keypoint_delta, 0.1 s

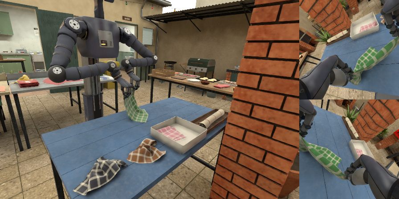R -157 328 1017, -8 100 1, 99 8 -9, 0, tips 15 42 124, 22 52 126, 6 51 125, -13 47 122, -28 49 109. L -116 329 1222, -8 100 2, -94 -8 32, 0, tips 15 -43 124, 22 -53 126, 5 -51 125, -13 -47 122, -27 -49 109. Base. Camera 529, 1 32 95, 100 -4 0

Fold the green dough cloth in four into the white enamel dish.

R476521505504501499504500499t506539477i497476488m499489494r500500500l500500500 L476521505505501500506500500t506463478i496526487m500513494r500499500l500499500 B500500500
